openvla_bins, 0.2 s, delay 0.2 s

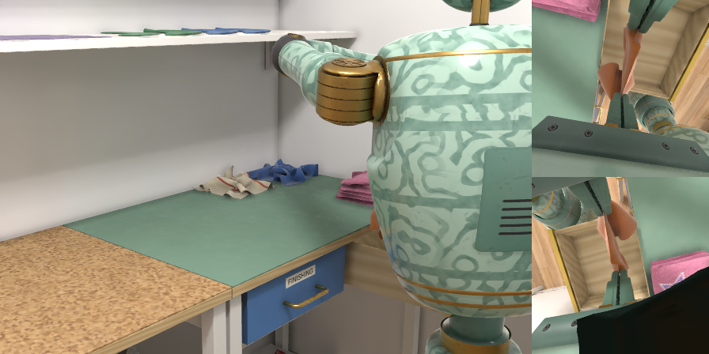R 397 -62 1637, -16 99 5, -76 -16 63, 2. L 326 -41 1553, 0 97 23, 76 15 -63, 2. Base. Camera 1312, 0 -97 -24

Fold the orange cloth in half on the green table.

128 128 128 128 128 128 10 128 128 128 128 128 128 0 128 128 135
